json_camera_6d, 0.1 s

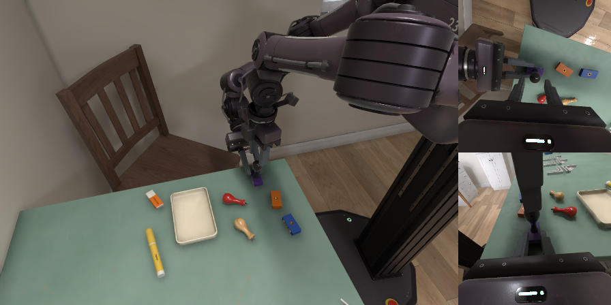R 71 51 827, 24 93 -29, -97 20 -17, 24. L 77 7 754, 1 70 71, 43 64 -64, 41. Camera 642, -1 -70 -71
{"right": {"position": [0.071, 0.051, 0.827], "rotation": [0.101, -0.317, -0.943, -0.966, 0.197, -0.170], "gripper": 0.024}, "left": {"position": [0.077, 0.007, 0.754], "rotation": [0.902, -0.314, 0.297, 0.432, 0.637, -0.639], "gripper": 0.041}}

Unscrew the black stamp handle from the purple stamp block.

{"right": {"position": [0.072, 0.051, 0.827], "rotation": [0.102, -0.315, -0.944, -0.966, 0.196, -0.170], "gripper": 0.001}, "left": {"position": [0.076, 0.007, 0.754], "rotation": [0.912, -0.299, 0.281, 0.410, 0.643, -0.647], "gripper": 0.041}}
